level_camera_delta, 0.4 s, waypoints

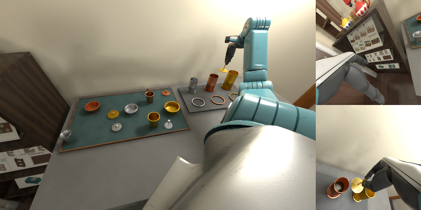R 388 317 661, 0 100 2, 22 -2 98, 0, tips 15 38 124, 16 59 125, 7 45 62. L -500 314 -15, 0 100 0, 79 0 -62, 96, tips 15 12 123, 21 -106 124, 4 -106 125. Base. Head -52 45. Camera 1328, 0 71 71, 100 0 0

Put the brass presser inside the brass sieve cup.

R576502514501511499500t502511496i501488496m500499501 L500500500 E500500
